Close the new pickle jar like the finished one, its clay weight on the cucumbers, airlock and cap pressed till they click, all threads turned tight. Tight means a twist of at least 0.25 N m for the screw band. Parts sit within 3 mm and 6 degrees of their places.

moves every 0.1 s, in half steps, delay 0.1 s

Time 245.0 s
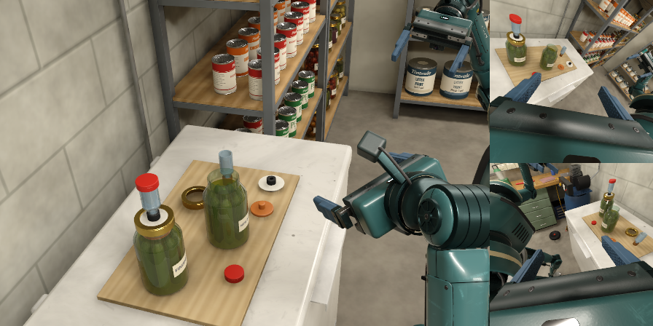C535 R584615495447545428417491555110e650656538 L531609391473544586587472541110e546648303

hold
R500494500 L500494500
R500480500e500480500 L500480500e500480500
R500468500e500468498 L500468500e500468500
R500464500e500466498 L500464500e502466502
R500474500e500476498 L500476500e500474500
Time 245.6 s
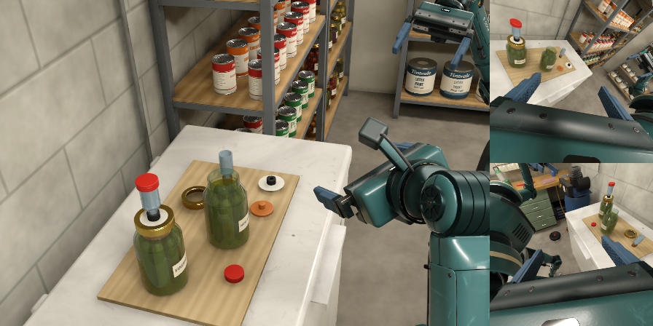C535 R584610495447545428417491555110e650652538 L531604391473544586587472541110e546644303

L500488500
L500498500
hold
hold
hold
B502498506
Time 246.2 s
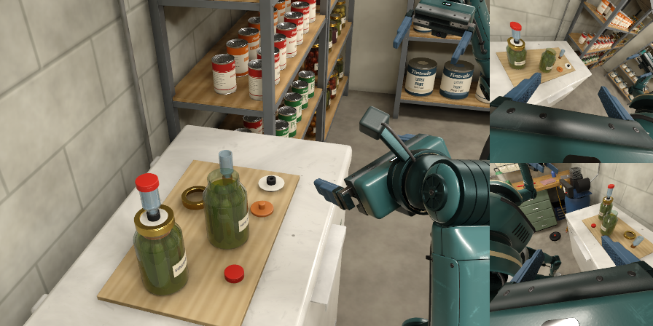C535 R584608495447545428417491555110e650648538 L531601391473544586587472541110e546641303

B507493520
B512487537
B517482552
B521478561
B523477566
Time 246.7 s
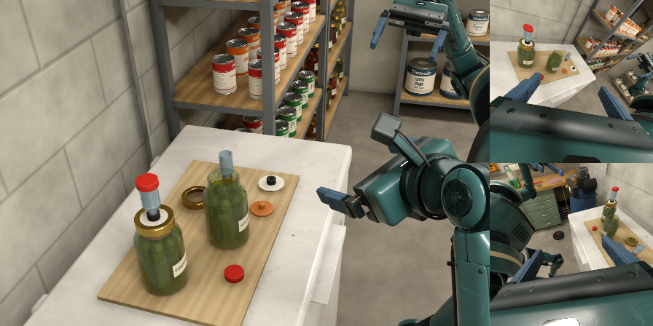C535 R571608497456545422411490545110e635648545 L530601387463543582581472552110e554641302

B523478564
B520480557
B515484546
B510490530
B504496513
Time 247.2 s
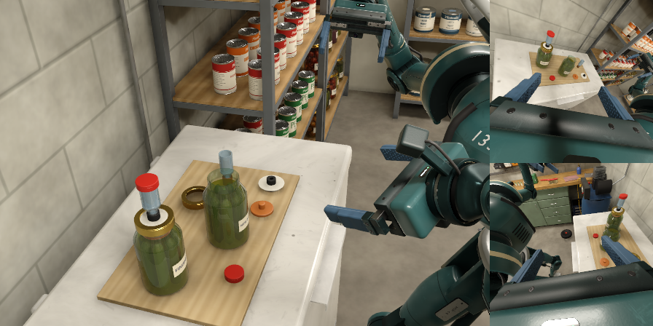C535 R546608497474545415404491525110e597648558 L530601380446544572568472567110e572641302

hold
hold
hold
hold
hold
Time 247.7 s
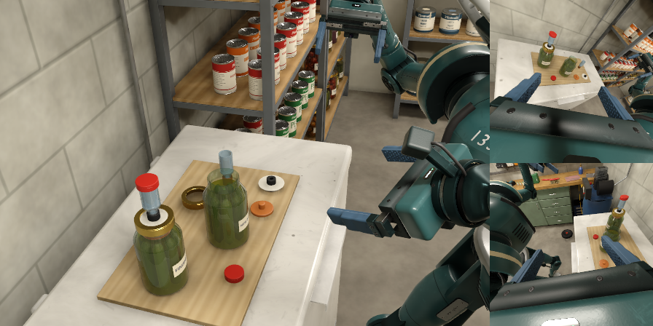C535 R545608496474545414403491524110e593648558 L530601380446544572568472568110e573641302

hold
R488512500502504498460
R472526498502508496460
R450546496504514492460
R434560494508520488460
R424570494510524486460
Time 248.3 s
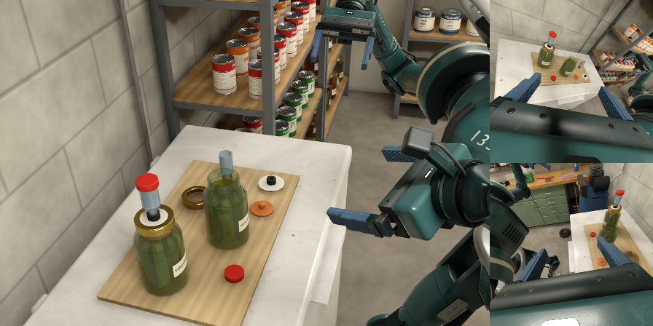C535 R539613496471547417405493529091e594649558 L530601380446544572568472568110e573641302

R420576494508526488460
R418578494508528488462
R420578492510528486500
R428576488510528486500
R438570484510530486500
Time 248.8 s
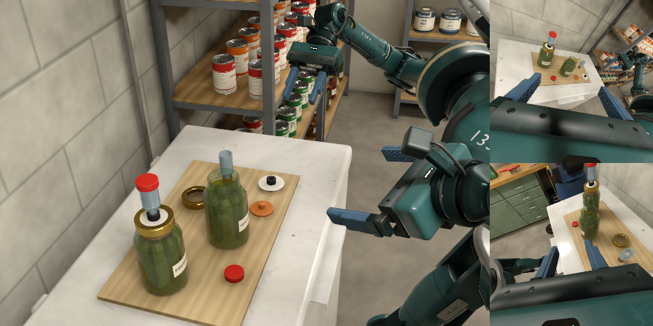C535 R519633494460558429413502550046e595645560 L530601380446544572568472568110e573641302

R456560484510530484500
R470550486510532484500e474466502
R476544484510532484500
R478544478510532484500
R480546478512532482500
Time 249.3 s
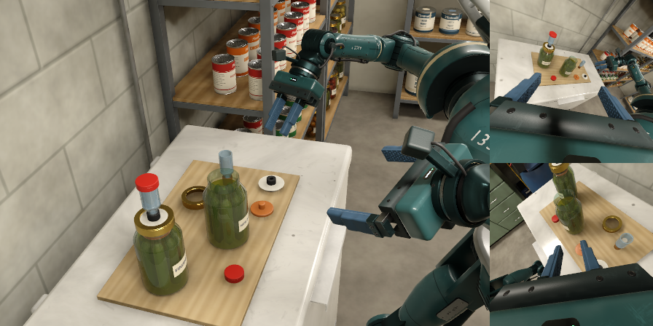C535 R507649489453570447431508572035e590636561 L530601380446544572568472568110e574641302

R484546478512532482500
R486548480512532484500
R488550482512532484500
R490550486510532482500
R490552492510532482500
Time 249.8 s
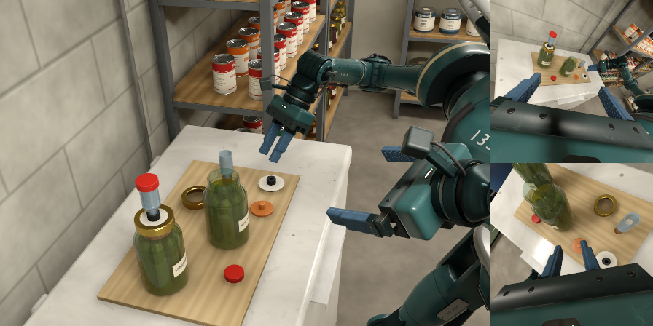C535 R503662484452582470457508590035e573647553 L530601380446544572568472568110e573641302

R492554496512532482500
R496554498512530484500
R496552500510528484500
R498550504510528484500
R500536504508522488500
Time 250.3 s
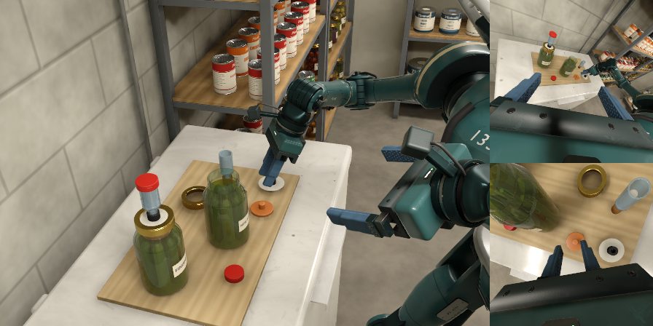C535 R501676482460591491485504599035e563654544 L530601380446544572568472568110e573641302

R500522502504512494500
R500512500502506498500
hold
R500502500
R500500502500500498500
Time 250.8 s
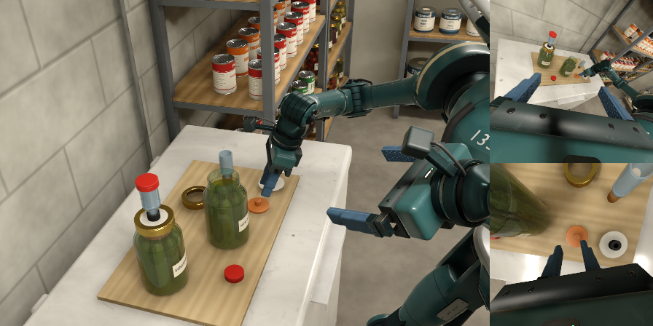C535 R501682483465594499497500600035e561657541 L530601380446544572568472568110e573641302

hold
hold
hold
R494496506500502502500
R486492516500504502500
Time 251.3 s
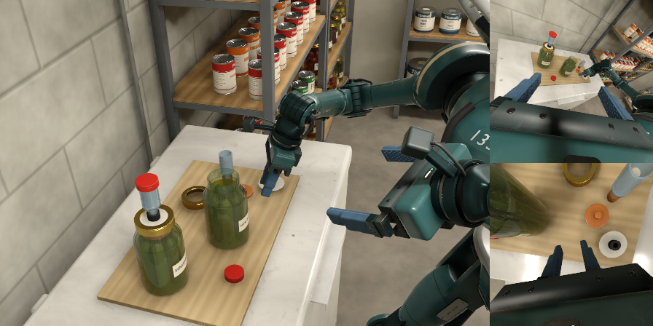C535 R501682483466594499497500600035e561656541 L530601380446544572568472568110e573641302

R476494526500506500500
R472500530500508500500
R480508524500506500500
R490512512500504500500
R496510504
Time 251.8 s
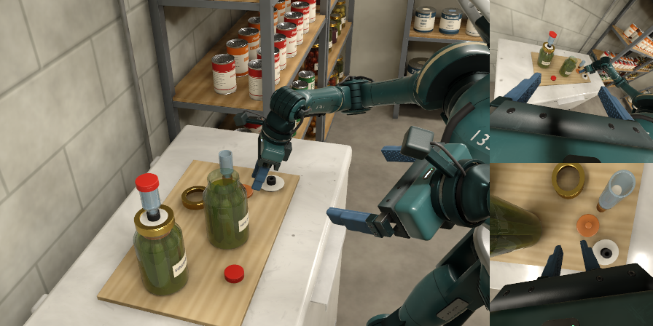C535 R496682489466594501502500600035e561655542 L530601380446544572568472568110e573641302

hold
R498502500
hold
hold
hold
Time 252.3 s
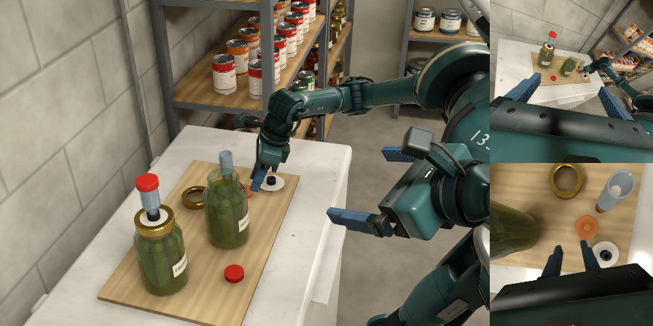C535 R495683489466594501503500600035e561655542 L530601380446544572568472568110e573641302

hold
R498498504500506500500
R494498508500514500500
R490496512500522500500
R486492518500528500500
R484492522500534500500
R482494522500536500500e484490494
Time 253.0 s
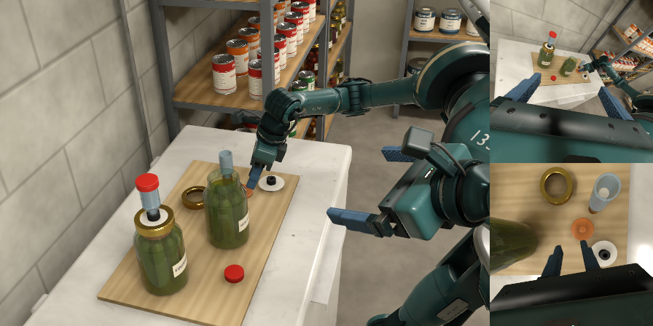C535 R493682492466594506518500598035e560656541 L530601380446544572568472568110e573641302

R482496522500536500500e484482498
R482498524500536500500e484486496
R484504522500536500500e486488496
R488510518500532500500e488486498
R492508512500522500500
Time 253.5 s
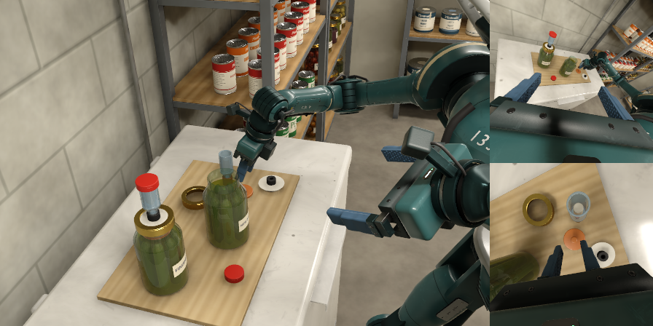C535 R488682498470594517549500587035e556653539 L530601380446544572568472568110e573641302

R496508506500514500500
hold
R500502500500502500500
hold
hold
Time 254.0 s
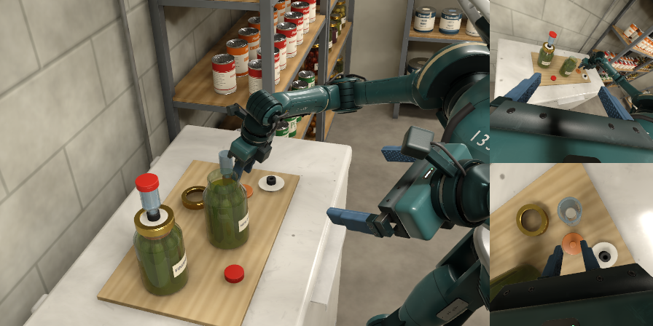C535 R487683500473594520560500580035e554652539 L530601380446544572568472568110e573641302

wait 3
R500512500
R498526502
R498538504
R496544504
R496538502
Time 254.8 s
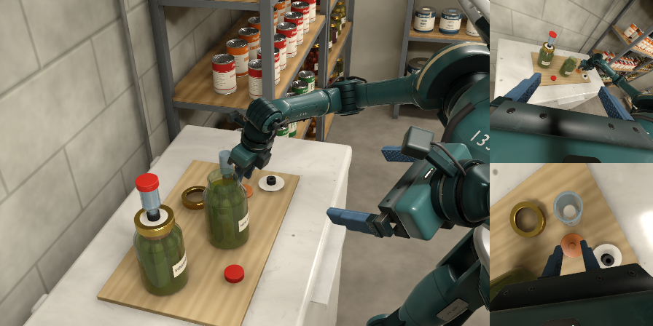C535 R487689500473594520560500580035e556653539 L530601380446544572568472568110e573641302

R498526502
hold
hold
R498500500
R498500500500502500466
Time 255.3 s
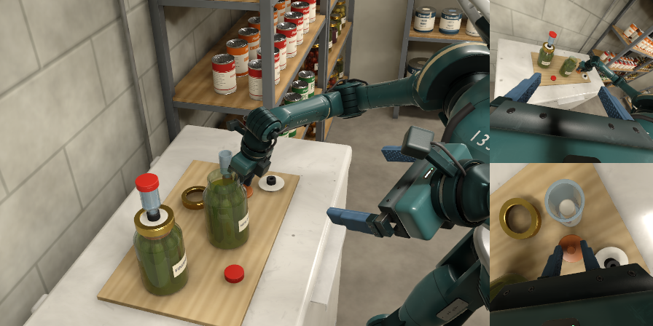C535 R487694500473594520560500580035e557655539 L530601380446544572568472568110e573641302

hold
hold
hold
hold
hold
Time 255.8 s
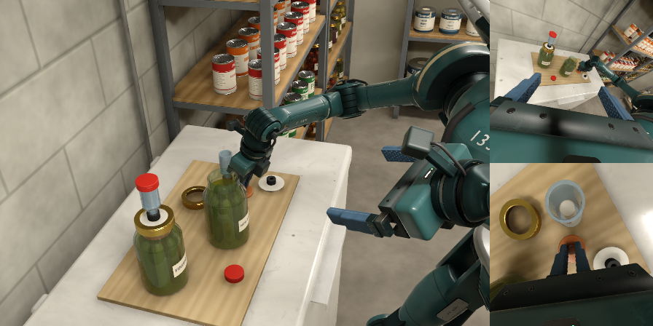C535 R486694500473594520560500580014e557655538 L530601380446544572568472568110e573641302

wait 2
R500482498500496500500
R500462496500490500500
R498436486500482500500
R496416474500472500500
R496402464500466500500
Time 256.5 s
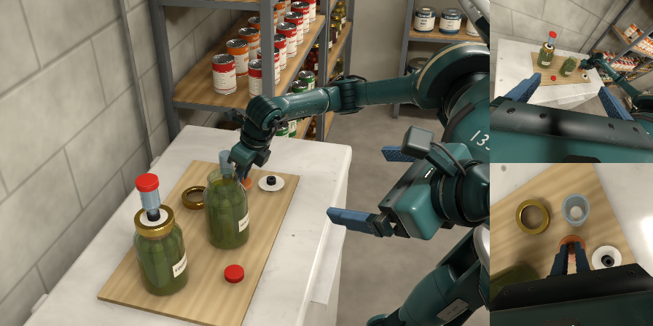C535 R486684498471594518552500585014e555653539 L530601380446544572568472568110e573641302

R496400458500462500500e468442498
R494400452500462500500e464418500
R494402448500462500500e466414496
R494404442500462500500e468422488
R494410436500464500500e468418480
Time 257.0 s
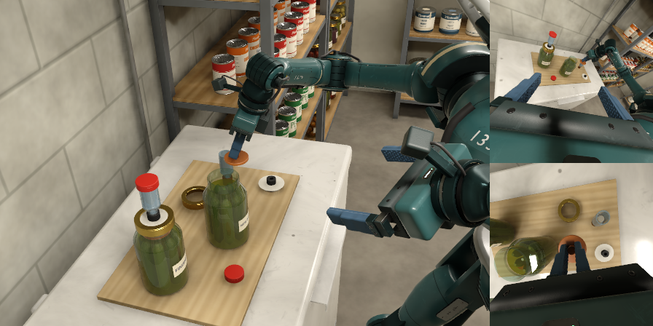C535 R484657486466594507519500598014e546636538 L530601380446544572568472568110e574641302

R494422428500464500500e466430468
R492440422500466500500e466454460
R492478424500470500500
R492510432500474500500
R496526454498480500500
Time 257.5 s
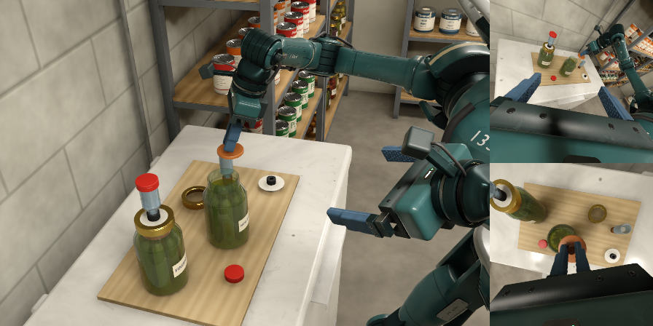C535 R483643466466594497488499599014e537621529 L530601380446544572568472568110e574640302

R498526474498486500500
R498516488
R498508494500496502500
hold
R502502500500500500500
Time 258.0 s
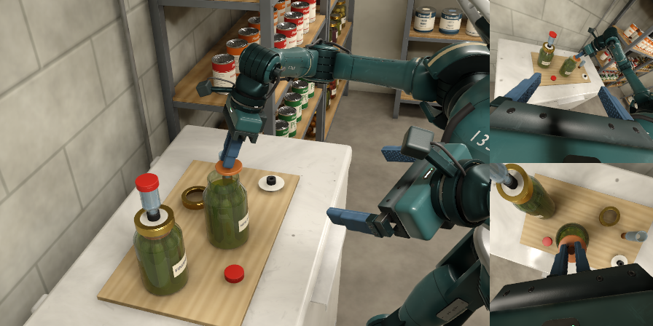C535 R482648461466594493479500598014e535623526 L530601380446544572568472568110e574641302

hold
R500500500
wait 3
R496500498
R490500496
R486502494
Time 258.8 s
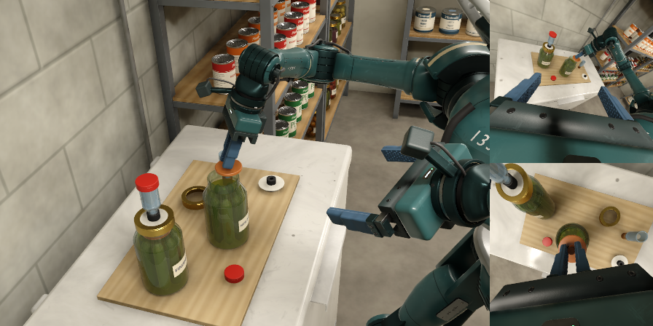C535 R481648461466594493479500598014e535624525 L530601380446544572568472568110e574641302

R486504496
R490508498
R494510498
R498512498
R500512498
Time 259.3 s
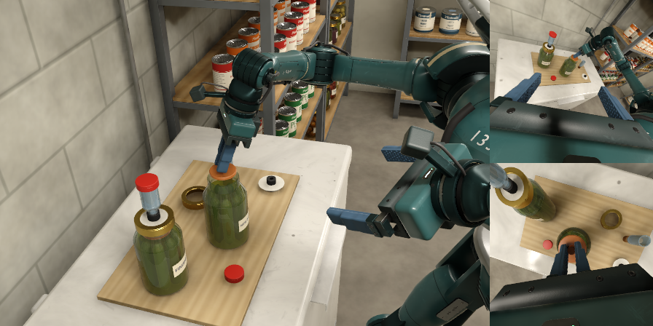C535 R479650460466594493479500598014e534624524 L530601380446544572568472568110e574641302

R500514500
R500518500
R500526500
R500532500
R500530502
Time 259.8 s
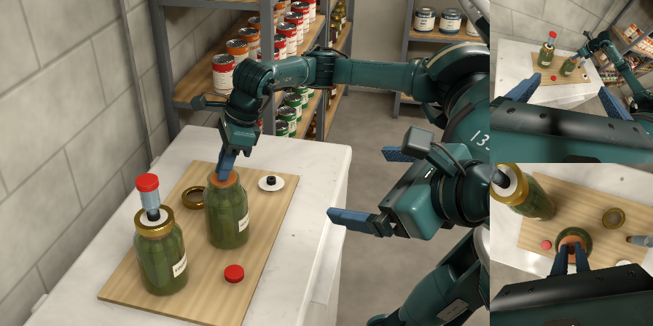C535 R479655459466594493479500598014e535626524 L530601380446544572568472568110e574641302

R500526502
R500514500
hold
hold
R500500500500500500510
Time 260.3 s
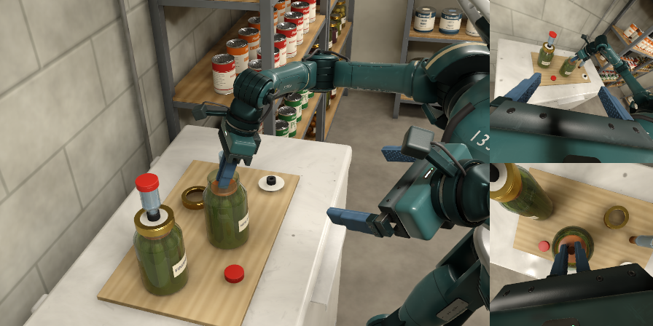C535 R479660460466594493479500598014e536629525 L530601380446544572568472568110e574641302

R500500500500500500507
hold
hold
R500492500
R500474500
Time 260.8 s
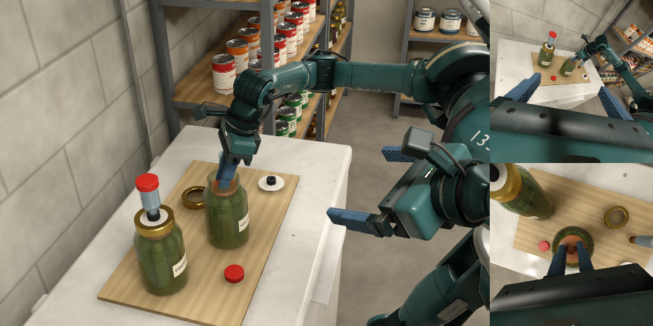C535 R479660460466594493479500598021e536629525 L530601380446544572568472568110e574641302

R502458504500502500521
R508450510500504502500
R524456528500506504500
R544470554500512506500
R558490574500516508500
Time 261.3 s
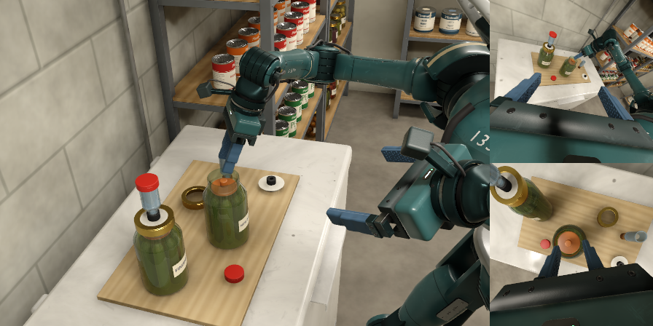C535 R482649464464593494483499599042e536625527 L530601379446544572568472568110e574641302

R564506584500516508500
R564520586500516508500
R562530586500518508500
R558542584500518508500
R552554580500518508500
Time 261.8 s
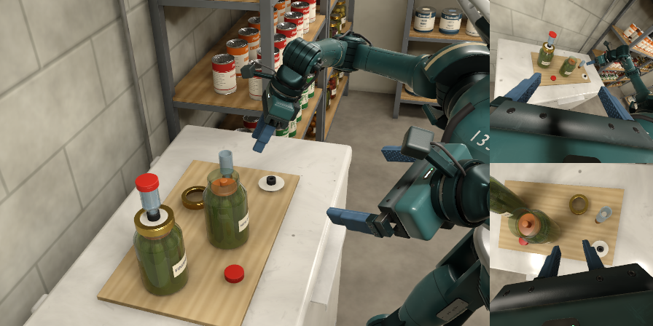C535 R499653486455590501499499600042e555627547 L530601380446543572568472568110e574641302

R544566574500518508500
R534578566500518508500
R520586554500516508500
R506590540500516506500
R498578526500514506500
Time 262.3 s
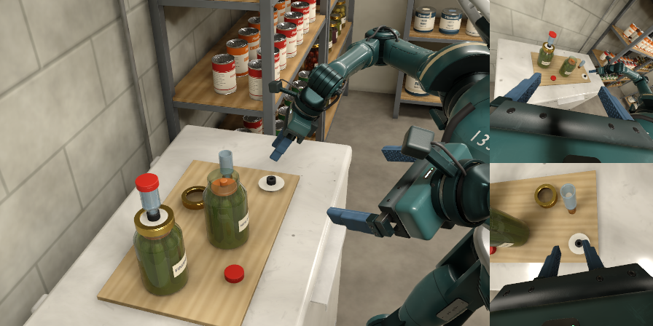C535 R508673504449586508515500599042e579629560 L530601380446544572568472568110e574641302

R494554512500508504500
R496530504500504502500
R498514502
hold
R500502500
